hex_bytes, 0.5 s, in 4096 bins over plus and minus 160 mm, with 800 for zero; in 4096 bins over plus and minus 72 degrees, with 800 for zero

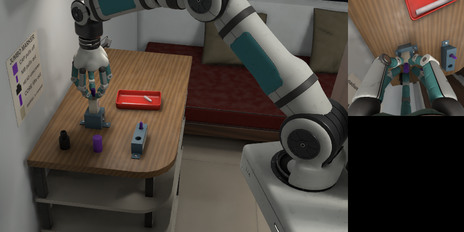R -209 690 1118, 0 100 0, 23 0 -97, 28, tips 0 -22 147, 21 -7 146, 13 18 147, -13 18 146, -21 -7 146. Camera 813, 3 57 82, 100 -5 0

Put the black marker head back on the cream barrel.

7A385D6188008007B9B4580078C7FD8777D17FF84285F7FD7B58667FF78E7D97FE
